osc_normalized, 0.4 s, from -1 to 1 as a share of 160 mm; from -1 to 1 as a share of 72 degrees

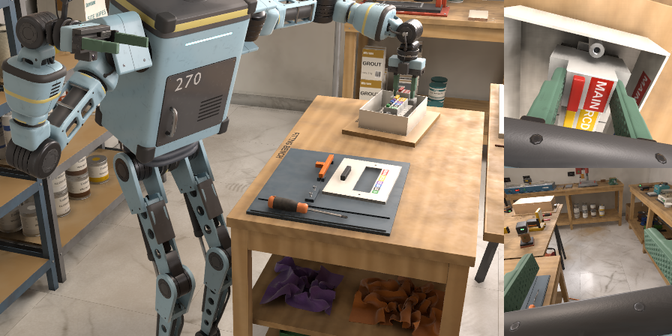R 372 -435 1333, 91 40 -7, 41 -90 15, 110. L 354 676 946, 1 0 -100, 97 26 1, 44. Base. Camera 1457 -1217 1678, -62 65 -43, 73 69 -1

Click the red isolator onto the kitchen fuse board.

[0.000, 0.000, 0.000, 0.000, 0.000, 0.000, -1.00, 0.007, -0.024, -0.049, 0.000, 0.000, 0.000, 0.38, 0.000, 0.000, 0.000]
